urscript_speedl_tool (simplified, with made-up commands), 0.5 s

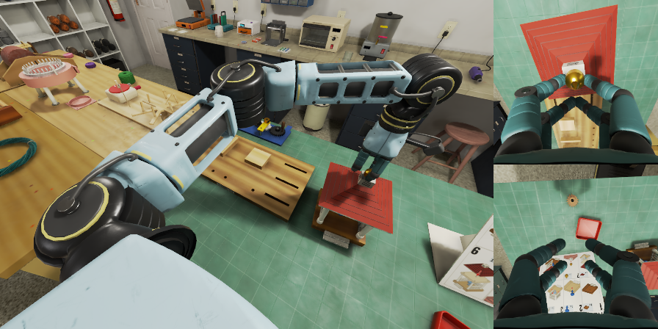R 491 270 -93, 0 100 0, -83 0 55, 26, tips 19 -22 131, 19 21 131, -19 22 131, -19 -21 131. L 290 358 310, 0 100 0, -60 0 -80, 18, tips 19 16 130, 19 -19 131, -19 -5 128, -19 5 128. Base. Camera 590, 0 74 67, 100 0 0

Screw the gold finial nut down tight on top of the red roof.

right: speedl(in_tool([0.000, 0.000, 0.000, 0.00, 0.00, 0.00]), a=5)
right: rq_move(196)
right: set_thumb([0.000, 0.000, 0.000])
right: set_index([0.000, 0.000, 0.000])
right: set_middle([0.000, 0.000, 0.000])
right: set_ring([0.000, 0.000, 0.000])
left: speedl(in_tool([0.000, 0.003, -0.004, 0.00, 0.01, -0.12]), a=5)
left: rq_move(172)
left: set_thumb([0.002, 0.064, 0.019])
left: set_index([-0.004, -0.088, 0.034])
left: set_middle([0.000, -0.076, 0.030])
left: set_ring([0.000, 0.079, 0.030])
set_base([0.000, 0.000, 0.000])
